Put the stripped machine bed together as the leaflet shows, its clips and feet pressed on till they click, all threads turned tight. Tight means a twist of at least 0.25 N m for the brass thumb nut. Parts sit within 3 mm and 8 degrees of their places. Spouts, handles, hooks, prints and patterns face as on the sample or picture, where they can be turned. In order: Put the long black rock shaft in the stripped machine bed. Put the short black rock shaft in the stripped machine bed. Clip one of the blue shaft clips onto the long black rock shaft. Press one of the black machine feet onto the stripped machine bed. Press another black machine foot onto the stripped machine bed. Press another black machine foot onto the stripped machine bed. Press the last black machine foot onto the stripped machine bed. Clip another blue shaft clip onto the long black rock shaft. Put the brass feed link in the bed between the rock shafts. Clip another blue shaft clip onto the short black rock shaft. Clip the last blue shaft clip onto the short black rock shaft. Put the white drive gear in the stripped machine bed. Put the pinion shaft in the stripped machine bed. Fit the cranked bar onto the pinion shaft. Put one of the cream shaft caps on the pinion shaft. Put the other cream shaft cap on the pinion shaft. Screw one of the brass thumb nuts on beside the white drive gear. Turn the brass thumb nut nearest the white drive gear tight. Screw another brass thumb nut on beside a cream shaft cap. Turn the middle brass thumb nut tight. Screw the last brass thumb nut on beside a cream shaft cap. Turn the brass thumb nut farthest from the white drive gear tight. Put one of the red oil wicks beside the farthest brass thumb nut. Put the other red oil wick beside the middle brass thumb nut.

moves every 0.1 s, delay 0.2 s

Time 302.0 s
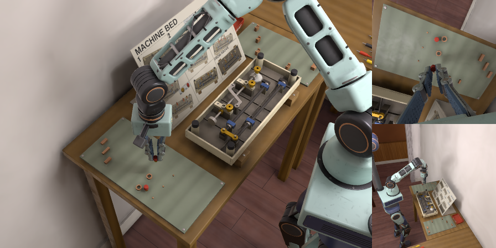C553 R483752415499600500400499501011e549634440

R535486532500482499500
R536488533500481499500e542492513
R536490533500481499500e542496514
R536492533500481499500e541497511
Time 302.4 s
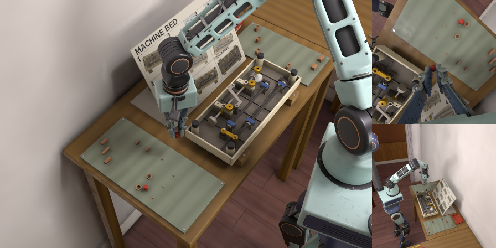C553 R498744429499600500404499473011e567627446

R536493533500481499500e541498509
R536496533500481499500e540501508
R537499534500481499500e540504508
R536503533501482499500e537507508
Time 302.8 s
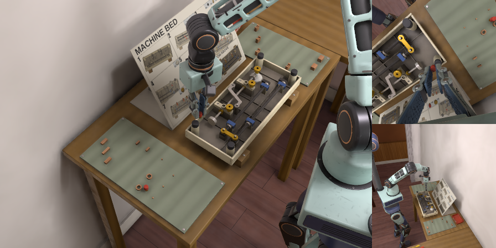C553 R516741445499600499418499443011e591626452

R533509530501482500500
R523515522500486500500
R512516512500491499500
R504512504501495499500
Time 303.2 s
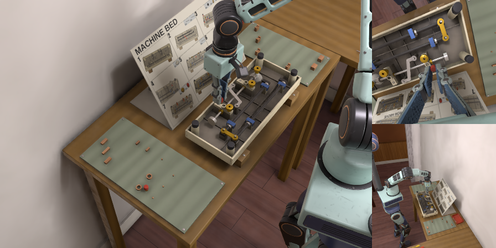C553 R529744458499600499435499424011e605630456

R500507500
R500503500
hold
hold
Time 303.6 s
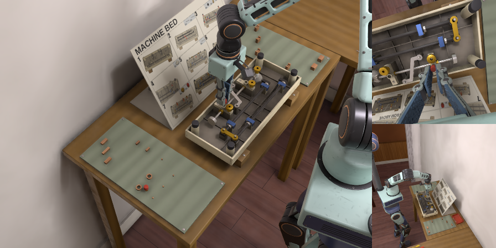C553 R530748459500600500438500421011e604631457

hold
hold
hold
R499501500
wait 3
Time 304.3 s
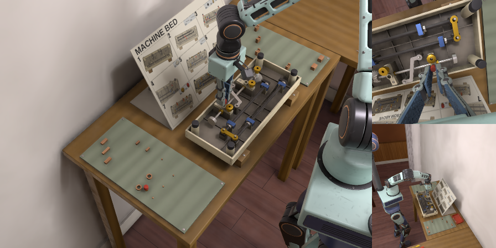C553 R530748459500600500438500421011e604631458

R500501500
R500503500
R500504500
R500504500
R500505500
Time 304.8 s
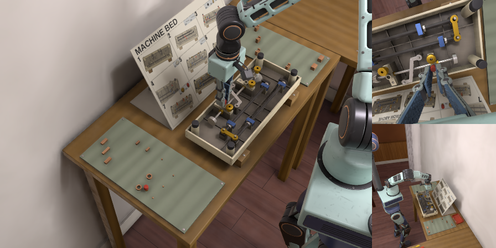C553 R530749459500600500438500422011e604632458

R500507500
R500508500
R500507500
R500510500e499507505
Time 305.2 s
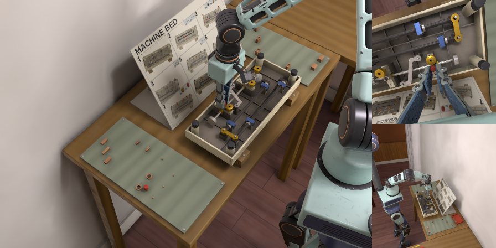C553 R530751459500600500438500422011e603632459

R500512500
R500511500
R500510500
hold
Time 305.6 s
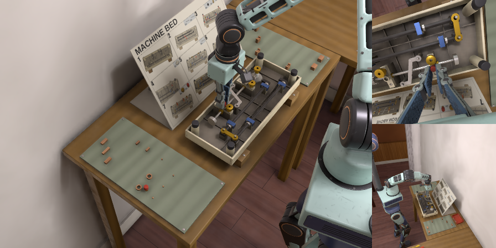C553 R530751459500600500438500421011e603633459

hold
R500507500
R500505500
R500503500
R500502500
hold
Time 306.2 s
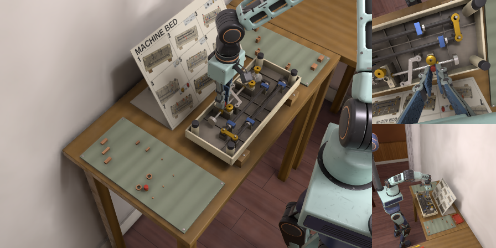C553 R530751459500600500438500421011e603633459

hold
R500501500500500500516
hold
hold
hold
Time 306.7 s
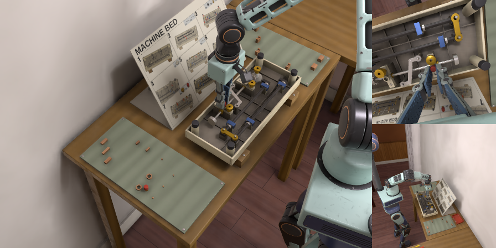C553 R530751459500600500438500422015e603633459

hold
hold
R500497500
R500491500
R494484494
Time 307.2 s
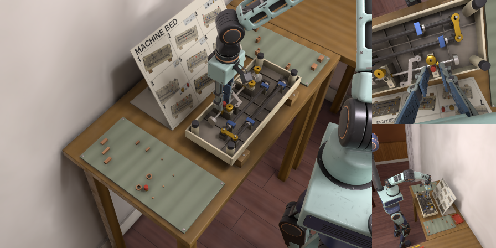C553 R530751459500600500438500422027e603633459

R484480483e491491494
R473482472e480493495
R466490465e468496497
R462497462e461499497
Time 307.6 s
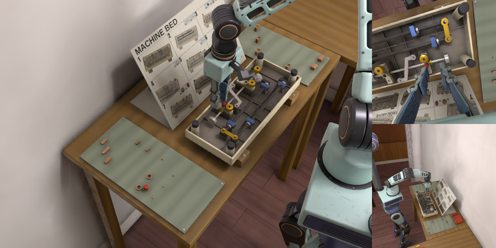C553 R524743452500600500438500421027e599629456

R462502460e458502497
R462504460e457505496
R463505461e458507494
R462507460e457509493
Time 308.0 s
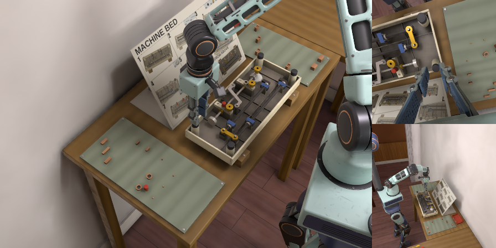C553 R507743436501600500438501422027e581630454

R463508462e457511491
R463510462e458512489
R463512462e457515486
R464515463e458517485
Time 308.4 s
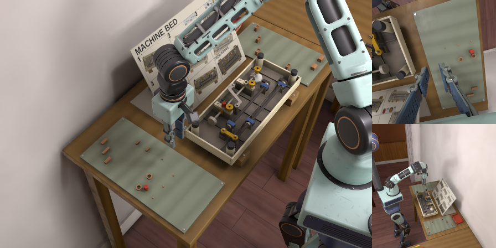C553 R491747418501600500438501422027e560635450

R467518465e461519484
R472522470e466520485
R479524478
R487522487
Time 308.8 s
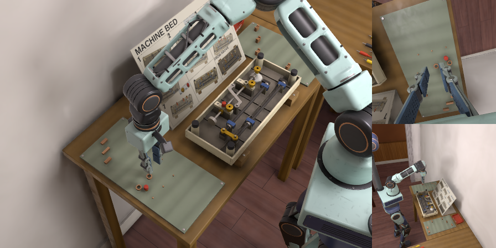C553 R477755403501600500438501422027e542644442

R494516495
R498509499
R500503500
hold
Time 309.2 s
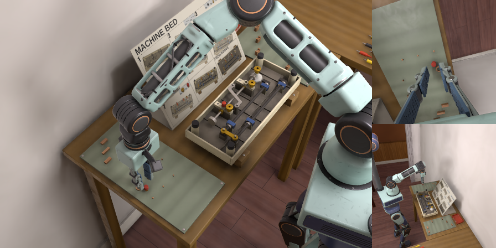C553 R473762399501600500438501422027e537648440

hold
hold
R500504500
R500509500
R500514500
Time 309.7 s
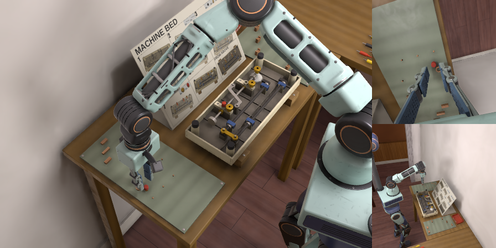C553 R473762399500600500438500422027e537648440

R500515500
R500511500e497509503
R500506500e499506503
R500504500
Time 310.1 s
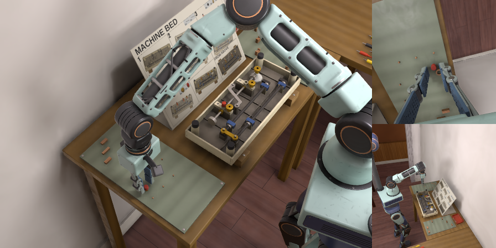C553 R473768399500600500438500422027e535651440

hold
hold
hold
R500499500500500501473
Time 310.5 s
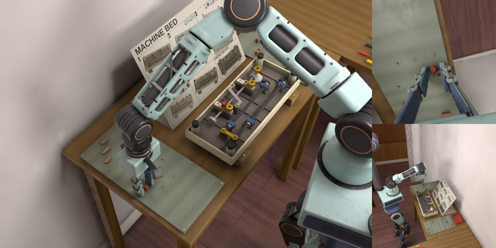C553 R473770399500600500438500422027e535653440

hold
hold
hold
hold
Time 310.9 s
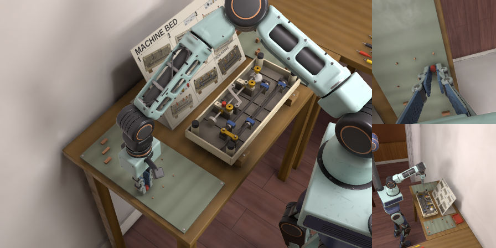C553 R473769399499600500438500421012e535652440

hold
hold
hold
R500497500
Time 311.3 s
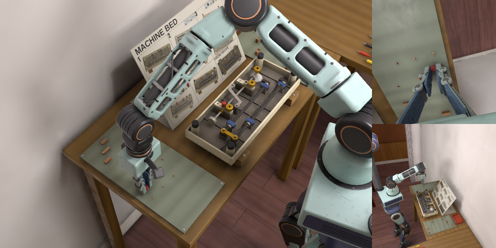C553 R473769399499600500438500422011e535652440

R500491500
R504482503
R512473507
R522468514e527476511
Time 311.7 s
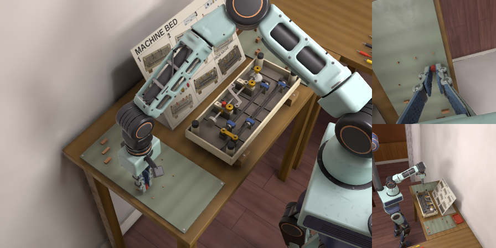C553 R473767399499600500438500422011e536651440

R531471521e535476516
R536477526499500499500
R538481528
R539484531e544481513
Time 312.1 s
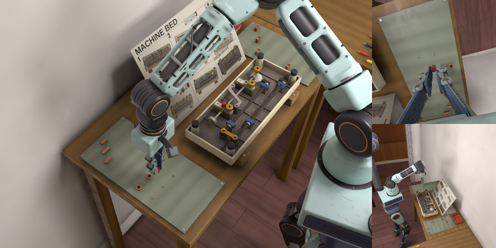C553 R484754406499600500438499422011e547641445

R539486533e545485512
R538488534e544487509
R537490535e544488507
R536492535e543491505
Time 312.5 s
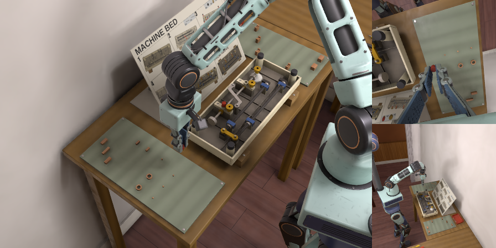C553 R503746422499600499438499421011e572630451

R536492537e543493504
R535493538e542495502
R534494539e540497501
R534495540e539500500
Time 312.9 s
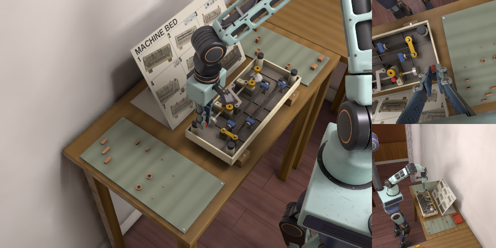C553 R518743438499600499438499421011e592626453

R533496540e536502500
R532497541501500499500e533504499
R531498542e530505499
R529500543e527508501
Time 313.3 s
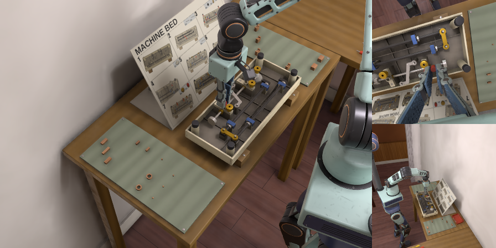C553 R531741454499600499438499421011e606627454

R528502544e523510502
R526506542e519512504
R521510538e513513507
R515514528e507513508
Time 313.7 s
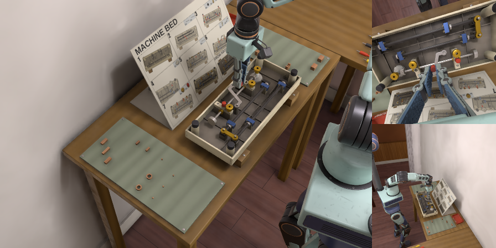C553 R545742475499600499438499421011e621632455

R507514515
R502511505
R500506501
R500503500
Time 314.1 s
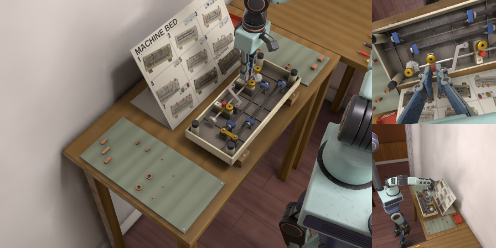C553 R549747483500600500438499421011e622636458

hold
hold
hold
R500502500
R499503500
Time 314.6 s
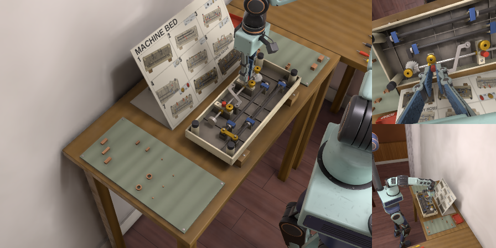C553 R549748483500600500438500421011e622637458

R499503500
R500503500
R500506500
R500508500
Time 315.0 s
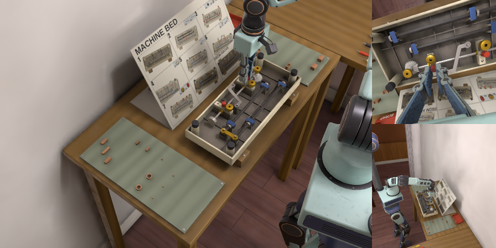C553 R549749483500600500438500421011e622637458

R500508500
R500508500
R500511500
R500513500
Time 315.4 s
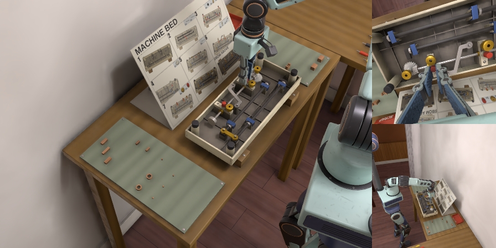C553 R549751483500600500438500421011e621638459

R500512500
R500511500
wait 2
R500507500
R500505500
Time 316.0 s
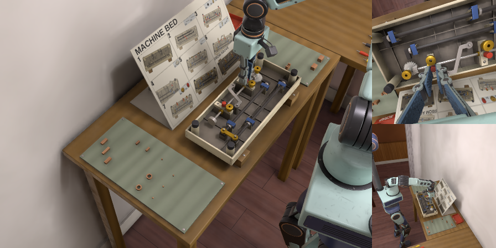C553 R549751483500600500438500421011e621638459

R500503500
R500501500
hold
hold
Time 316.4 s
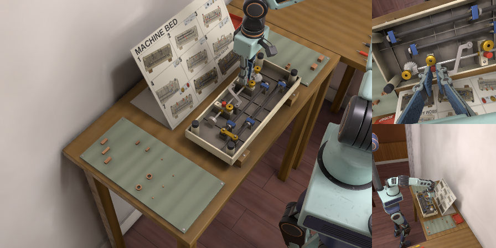C553 R549751483500600500438500421011e621637459

R500501500500500500540
R500501500500500500540
R500501500500500500540
R500500500500500500540
R500500500500500500530
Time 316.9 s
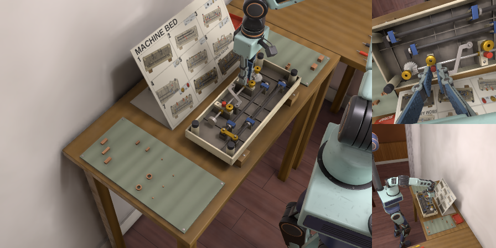C553 R549751483500600500438500421023e621637459

hold
hold
hold
R500497500e503501500
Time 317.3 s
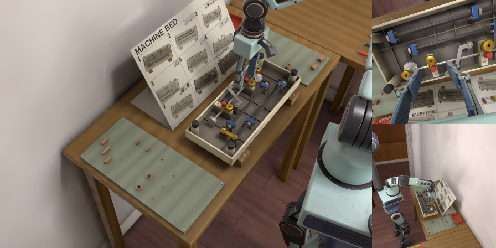C553 R549751483500600500438500421060e621637459

R500492500
R502484498
R506474495
R510466492e514482481
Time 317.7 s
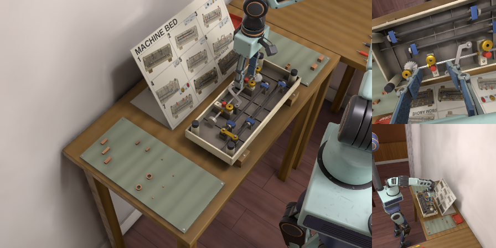C553 R549750483500600500438500421060e622637459

R513463491e517482478
R512466491e514483478
R510472491e511486480
R508481493e508491486
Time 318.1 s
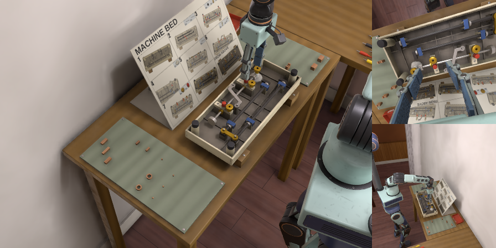C553 R553736480499600500438500421060e627629451

R505490496
R503496498
hold
hold
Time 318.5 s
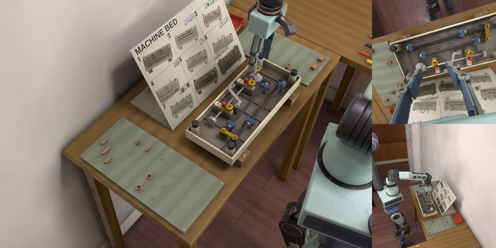C553 R556727477499600500438500421060e631625444

hold
hold
hold
hold
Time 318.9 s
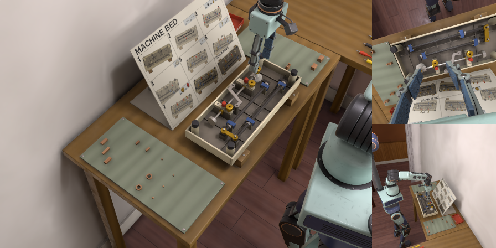C553 R557726477500600500438500421060e631625443

hold
hold
hold
hold
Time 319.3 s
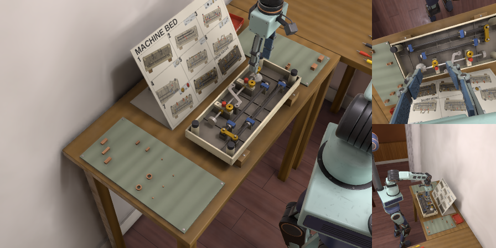C553 R557727477500600500438500421060e631625444

done
